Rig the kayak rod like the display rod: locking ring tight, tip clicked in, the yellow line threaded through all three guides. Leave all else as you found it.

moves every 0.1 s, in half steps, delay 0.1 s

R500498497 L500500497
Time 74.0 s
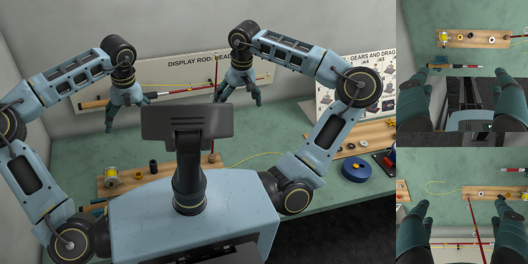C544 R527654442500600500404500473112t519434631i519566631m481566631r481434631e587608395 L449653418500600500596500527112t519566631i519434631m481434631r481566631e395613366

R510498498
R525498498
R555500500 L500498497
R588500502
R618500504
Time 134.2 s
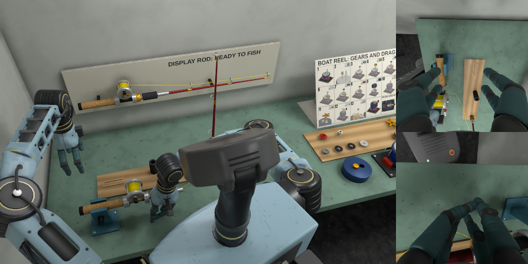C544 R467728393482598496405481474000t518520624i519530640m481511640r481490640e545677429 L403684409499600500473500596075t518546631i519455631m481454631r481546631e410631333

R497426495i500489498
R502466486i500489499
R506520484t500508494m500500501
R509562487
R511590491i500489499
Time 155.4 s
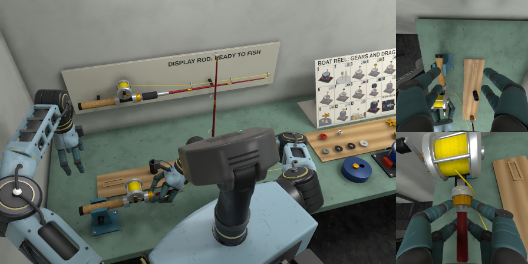C544 R463724402440572465475525594024t518480629i519520630m481504630r481495630e573689425 L403684409499600500473500596075t518546631i519455631m481454631r481546631e410631333

R503498497452500488500
R503498497452500488500
R503498497452500488500
R503498497452500488500
R503498497457500489500
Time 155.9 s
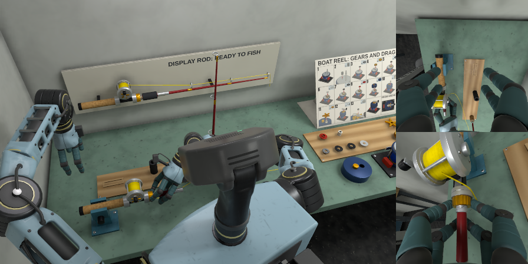C544 R463724402446562443479556580025t518479630i519520630m481504630r481495630e569692424 L403684409499600500473500596075t518546631i519455631m481454631r481546631e410631333

R503498497464500493500
R503496497476500495500
hold
hold
R503498497496500499500
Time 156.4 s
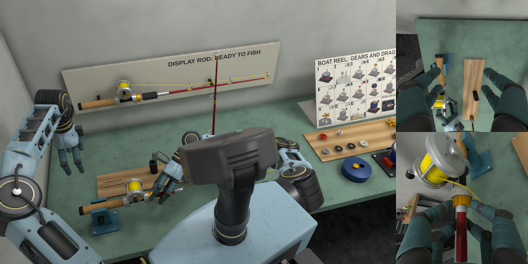C544 R463723402448554434481568571025t518479630i519520630m481504630r481495630e567694424 L403684410499600500473500596075t518546631i519455631m481454631r481546631e410631333

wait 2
Rt501525488i500464479m500466473r500533474
Rt500508497i500488496m500488494r500511494
Rt500499500i500501500m500501500r500499500
Rt500497500i500503500m500503500r500497500
Rt500495500i500505500m500506500r500494500
Rt501484500i500515500m500525500r500477500
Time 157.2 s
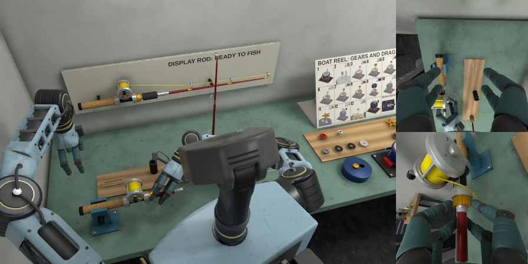C544 R464723401448553433481569570031t518476630i519523630m481507631r481492631e567695423 L403684409499600500473500596075t518546631i519455631m481454631r481546631e410631333

Rt501487500i500517500r500477500
Rt501494501i500510501m500520500r500481500
Rt500502501i500500501r500490500
Ri500495501
Rm500502500
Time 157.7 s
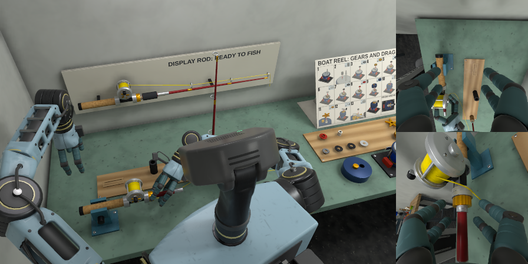C544 R464723401449553433481569569053t519466631i519536631m481531631r481469631e567695423 L403684409499600500473500596075t518546631i519455631m481454631r481546631e410631333

Rt500501500
Ri500499500
hold
R503498500
R506492505
R514486515
R525474529503500500500
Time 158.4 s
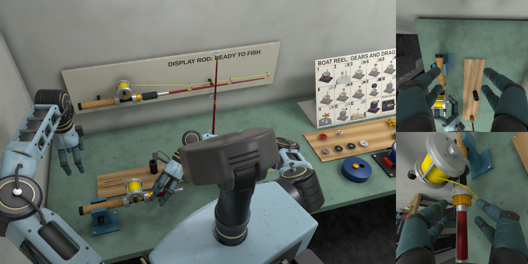C544 R464722402449553433481569570049t518467631i519532631m481532631r481468631e568694424 L403684409499600500473500596075t518546631i519455631m481454631r481546631e410631333

R531464543507498498500
R531460550518496494500
R522460551529492491500
R511464549546490487500e481442528
R500466545556488485500
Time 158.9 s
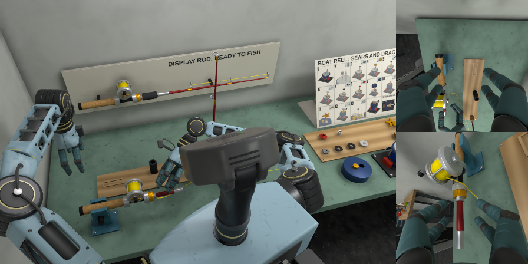C544 R469716412453565440481559578049t518467631i519532631m481532631r481468631e569687427 L404684409499600500473500596075t518546631i519455631m481454631r481546631e410631333

R495468543563488483500
R493470542564486481500
R493470542567486481500
R493474542565486480500
R488480550561488476500
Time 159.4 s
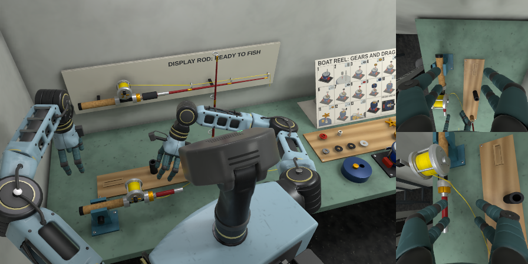C544 R468711422467590471478522595049t518467631i519532631m481532631r481468631e561675431 L403684409499600500473500596075t518546631i519455631m481454631r481546631e410631333

R480492562553488472500
R465510583541490464500
R456530597531494461500
R457548595521498463500
R465556581513500469500
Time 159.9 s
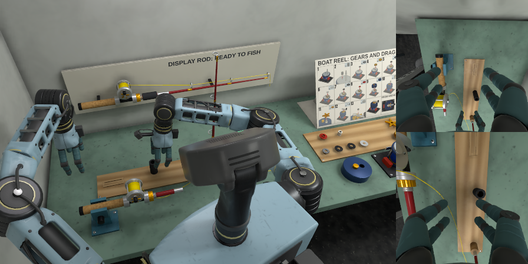C544 R462714440491600497474501597049t518467631i519532631m481532631r481468631e542668430 L403684409499600500473500596075t518546631i519455631m481454631r481546631e410631333

R478552553509500481500
R491540529
R499524510
hold
R501504498
